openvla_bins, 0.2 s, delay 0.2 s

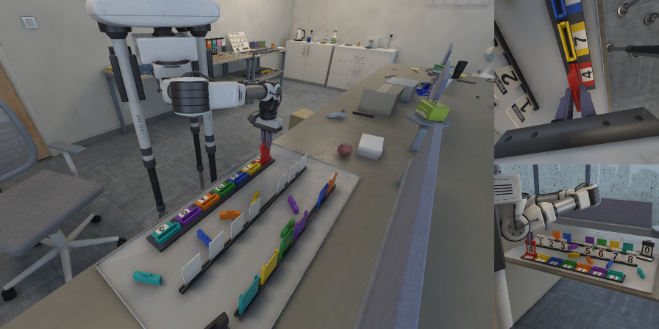R 80 -85 950, -1 83 56, -79 -35 50, 14. Base. Camera 567, 2 -83 -56

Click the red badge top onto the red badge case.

128 118 121 128 128 128 0 128 128 128
